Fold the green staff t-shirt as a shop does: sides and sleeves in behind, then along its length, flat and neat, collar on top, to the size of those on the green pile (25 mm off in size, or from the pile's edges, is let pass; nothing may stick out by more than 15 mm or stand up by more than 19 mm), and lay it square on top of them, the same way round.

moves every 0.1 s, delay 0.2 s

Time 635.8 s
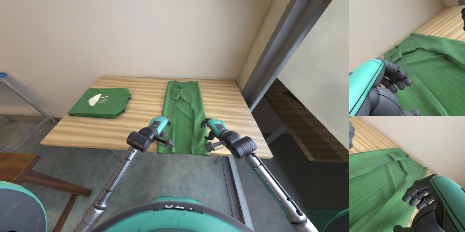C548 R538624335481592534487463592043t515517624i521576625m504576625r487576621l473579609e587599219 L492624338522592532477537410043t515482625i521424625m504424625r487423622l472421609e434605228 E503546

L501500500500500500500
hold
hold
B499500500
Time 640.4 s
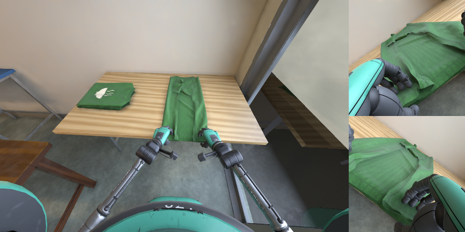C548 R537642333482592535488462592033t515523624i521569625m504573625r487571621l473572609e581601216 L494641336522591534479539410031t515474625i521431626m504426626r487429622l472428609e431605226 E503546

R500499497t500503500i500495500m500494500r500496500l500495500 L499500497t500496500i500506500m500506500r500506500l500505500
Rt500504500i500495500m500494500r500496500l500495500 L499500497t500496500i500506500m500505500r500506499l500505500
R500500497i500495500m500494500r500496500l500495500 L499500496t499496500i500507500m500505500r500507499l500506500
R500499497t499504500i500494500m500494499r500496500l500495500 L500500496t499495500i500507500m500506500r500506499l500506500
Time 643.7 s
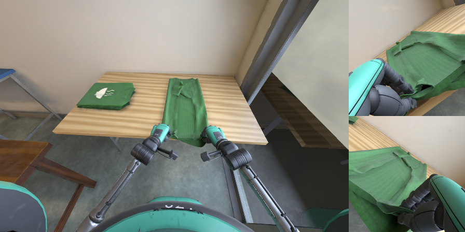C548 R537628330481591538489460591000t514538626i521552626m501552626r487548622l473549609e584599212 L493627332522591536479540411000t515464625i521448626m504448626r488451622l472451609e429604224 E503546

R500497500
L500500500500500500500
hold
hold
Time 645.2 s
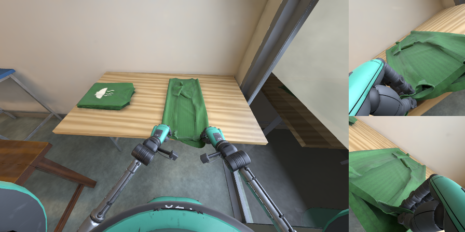C548 R537632331481589541489456589000t514538626i521552626m501552626r487548622l473549609e582599211 L494632333523590536480541411000t515464625i521448626m504448626r488451622l472451609e430604223 E503546

R500513501502500500500 L499513501
R500510501 L499510501
R500506500501500500500 L500506501
hold
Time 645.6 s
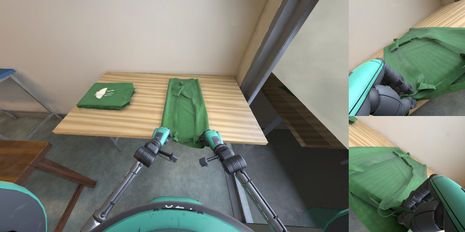C548 R537638331480588544489454588000t514538626i521552626m501552626r487548622l473549609e580600210 L493638334522590536479541411000t515464625i521448626m504448626r488452622l472451609e431604223 E503546

hold
hold
L500500500
hold
R500500501
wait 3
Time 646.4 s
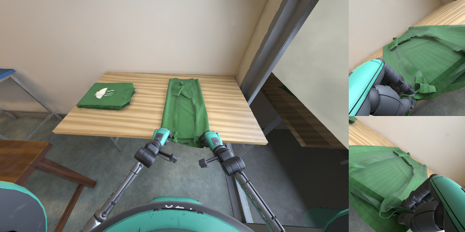C548 R537639332480587544489453588000t514538626i521552626m501552626r487548622l473549609e579600210 L493639334522590536480541411000t515464625i521448626m504448626r488452622l472451609e431604223 E503546

R500500501501500500500t506542478i497478489m504490494r500503501l498503501
Rt503514494i500503500m502506499r499513502l496515503
R500500500502500500500t501480500i500526501m501529501r498534502l497531502
R500500499503500500500t500465499i500531500m500531500r498537500l501535499
R500500498503500500500t500460499i498528498m501525499r501526498
R500499498504500501500t500479499i499517498m501514498r502512498l502513497
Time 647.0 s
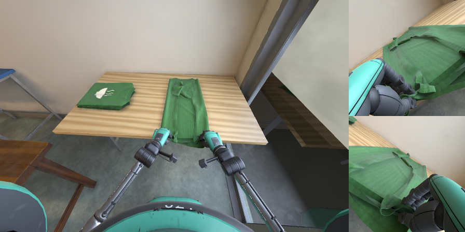C548 R537639332480586546489451587019t516533625i522566627m503569627r485570624l469572613e579600209 L493639334522590536480541411000t515464625i521448626m504448626r488452622l472451609e431604223 E503546

R500500497504500501500t500495499l502505498
R500500497505500501500i500503500m500503500
R500500497506500500500
R500500496507500500500
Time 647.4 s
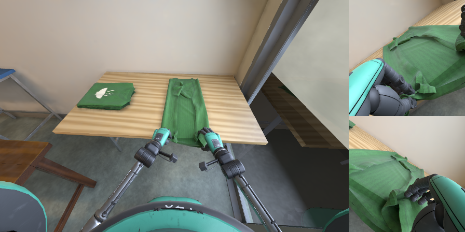C548 R537639331480584551490447584069t515504624i521589625m504589625r487588622l472589609e577600207 L493639334522590536480541411000t515464625i521448626m504448626r488452622l472451609e431604223 E503546

R500501493507500500500
R499501492507500501500l499504499
R499502491508501501500
R499502490508501500500
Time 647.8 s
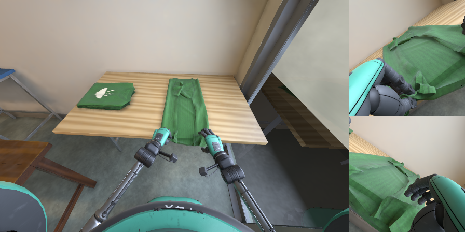C548 R537639329479578559490439578068t515505624i521589626m504589626r487589622l474587610e573599202 L493639334522590536480541411000t515464625i521448626m504448626r488452622l472451609e431604223 E503546

R499503489508501500500
R500502490507501500500
R499502491507501500500
R500501493506501500500
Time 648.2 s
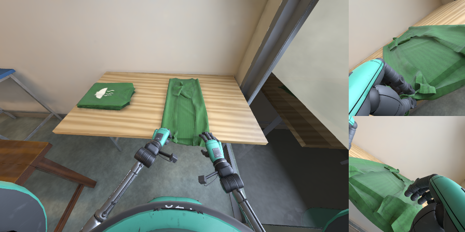C548 R536640325480571567491430571068t515505624i521589626m504589626r487589622l473591609e567598197 L493639334522590536480541411000t515464625i521448626m504448626r488452622l472451609e431604223 E503546

R500501496
hold
hold
hold
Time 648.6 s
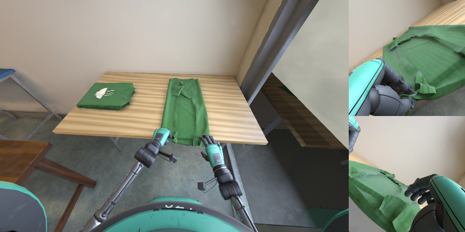C548 R536640323480567572492426566068t515505624i521589626m504589626r487589622l473591609e564598195 L493639334522590536480541411000t515464625i521448626m504448626r488452622l472451609e431604223 E503546

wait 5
R499501500502499500500t500497500i500502500m500502500r500503500l500502499
R499503500504499499500t500492500i500507500m500507500r500508500l499506498
R499504500505499499500
R499504500505499500500
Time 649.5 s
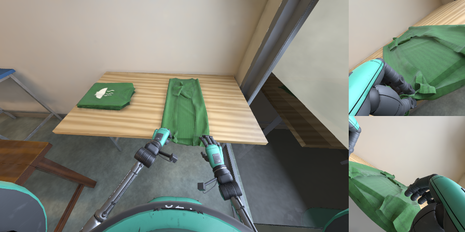C548 R536640323480565574491424564074t515502624i521591626m504591626r487592622l473591608e564598195 L493639334522590536480541411000t515464625i521448626m504448626r488452622l472451609e431604223 E503546

R499505501506499500500l500503499
R499506501507499500500
R499506502507499500500
R499506502507498501500
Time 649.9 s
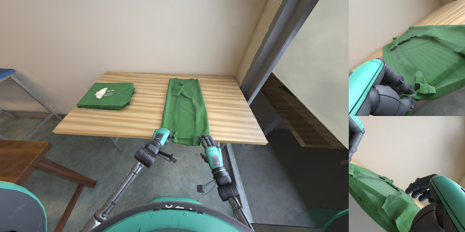C548 R536642323479558579490419558083t515497624i521595626m504596626r487596622l472596606e562599197 L493639334522590536480541411000t515464625i521448626m504448626r488452622l472451609e431604223 E503546

R500505503507498501500
R500506503508498501500
R500506503508498501500
R500506504508497501500
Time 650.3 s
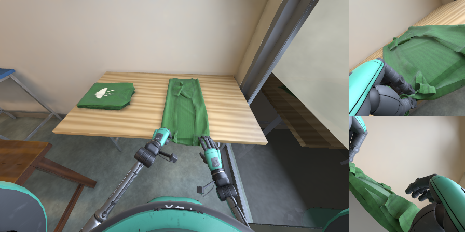C548 R535644325477549584490413548083t515497624i521596626m504596626r487596622l472597606e562601202 L493639334522590536480541411000t515464625i521448626m504448626r488452622l472451609e431604223 E503546

R501505505508497501500e509505518
R501506506509497501500e513505522
R501506507508497501500e511505524
R502506508507497501500e508505523
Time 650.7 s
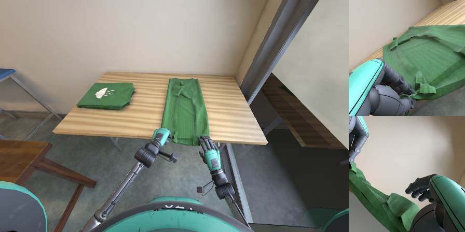C548 R535646327472538588489408537083t515497624i521596626m504596626r487596622l472597606e564603209 L493639334522590536480541411000t515464625i521448626m504448626r488452622l472451609e431604223 E503546

R502503509505497501500
R501502511
R500500513
R500500513500500500500
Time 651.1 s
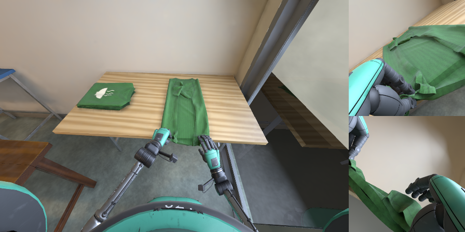C548 R536647330469531590489405529083t515497624i521596626m504596626r487596622l472597606e567605217 L493639334522590536480541411000t515464625i521448626m504448626r488452622l472451609e431604223 E503546

R501500514
R501500514
R501500513
R500499511
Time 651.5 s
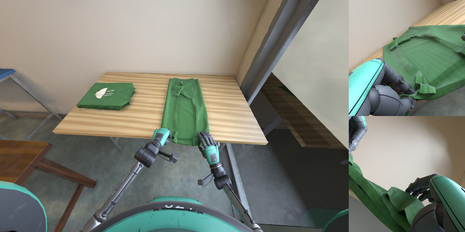C548 R536648336469531590489405529083t515497624i521596626m504596626r487596622l472597606e566605222 L493639334522590536480541411000t515464625i521448626m504448626r488452622l472451609e431604223 E503546

R500496506
R500493502
R500490499
R500489499
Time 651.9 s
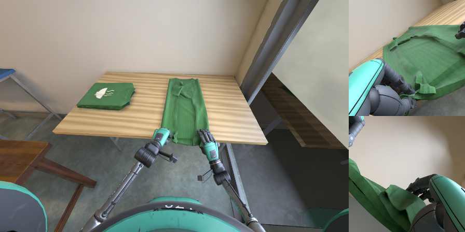C548 R536646339469531590489405529083t515497624i521596626m504596626r487596622l472597606e566606224 L493639334522590536480541411000t515464625i521448626m504448626r488452622l472451609e431604223 E503546

R500489498
R500489496e507498492
R500489492e510496489
R500490487e509496486
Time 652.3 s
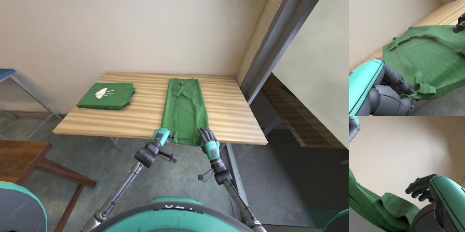C548 R536642338469531590489405529083t515497624i521596626m504596626r487596622l472597606e568605220 L493639334523590536480541411000t515464625i521448626m504448626r488452622l472451609e431604223 E503546

R499490487
R499491488
R500491492500501501500
R500491495499502501500
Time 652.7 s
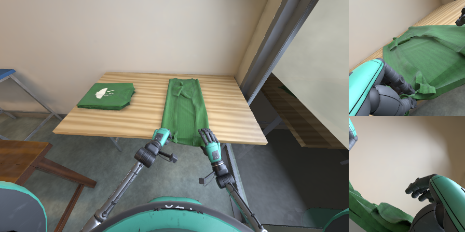C548 R536638333469531590489405530083t515497624i521596626m504596626r487596622l472597606e571603215 L493639334522590536480541411000t515464625i521448626m504448626r488452622l472451609e431604223 E503546

R499492497499503500500
R499492497498504500500
R500493498498505500500
R500493498498505500500e496498491
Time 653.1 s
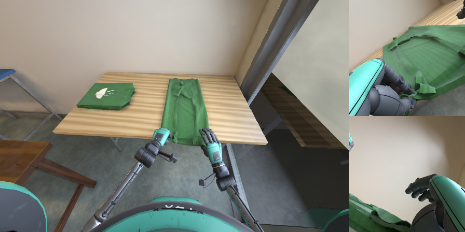C548 R536635332472533590491406532083t515497624i521596626m504596626r487596622l472597606e569603210 L493639334522590536480541411000t515464625i521448626m504448626r488452622l472451609e431604223 E503546

R500494499498504499500e499498494
R500496500498503500500e500499495
R500497500499502500500e498500497
Re499500499
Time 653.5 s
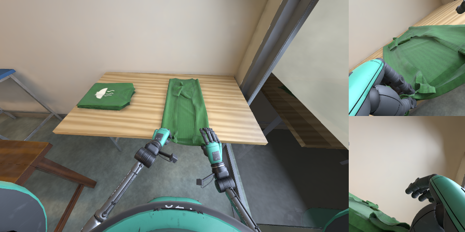C548 R536633331478536591493407535083t515497624i521596626m504596626r487596622l472597606e568602207 L493639334523590536480541411000t515464625i521448626m504448626r488452622l472451609e431604223 E503546

hold
hold
R500501500t500504500i500498500m500498500r501499499l500499501
R500502500t500506500i500496500m500495500r501496499l500497501
